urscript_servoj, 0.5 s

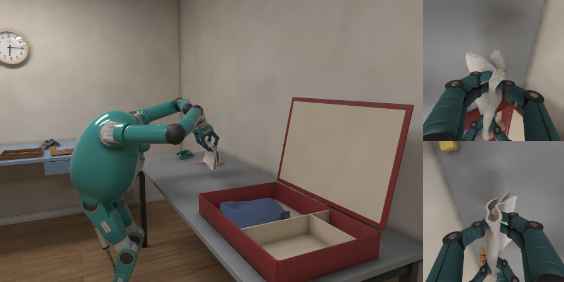R joints 100 50 -56 104 75 -86 -124, 552 -39 246, 39 22 -89, -86 -26 -44, 7, tips 0 -11 143, 12 13 145, -12 12 146. L joints 117 56 -78 114 -103 85 100, 524 82 247, 48 3 -88, 84 26 47, 3, tips 0 10 143, 12 -10 144, -12 -9 145. Torso joints 437. Base. Camera 464 -1757 608, 5 98 -18, 100 -5 0
servoj([1.7484, 0.8680, -0.9786, 1.8076, 1.3150, -1.4995, -2.1561]) # right
rq_move(242) # right
set_thumb([0.000, -0.011, 0.143]) # right
set_index([0.012, 0.013, 0.145]) # right
set_middle([-0.012, 0.012, 0.146]) # right
servoj([2.0440, 0.9772, -1.3626, 1.9834, -1.7966, 1.4883, 1.7487]) # left
rq_move(250) # left
set_thumb([0.000, 0.010, 0.143]) # left
set_index([0.012, -0.010, 0.144]) # left
set_middle([-0.012, -0.009, 0.145]) # left
set_torso([0.437])
set_base([0.000, 0.000, 0.0000])

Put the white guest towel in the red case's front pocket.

servoj([1.7091, 0.9248, -0.9429, 1.8014, 1.3479, -1.4233, -2.3589]) # right
rq_move(255) # right
set_thumb([0.000, 0.009, 0.132]) # right
set_index([0.012, -0.005, 0.138]) # right
set_middle([-0.012, -0.006, 0.137]) # right
servoj([2.0926, 0.8811, -1.3888, 1.9607, -1.8188, 1.5835, 1.9414]) # left
rq_move(255) # left
set_thumb([0.000, -0.009, 0.132]) # left
set_index([0.012, 0.006, 0.137]) # left
set_middle([-0.012, 0.006, 0.138]) # left
set_base([0.000, 0.000, -0.0003])
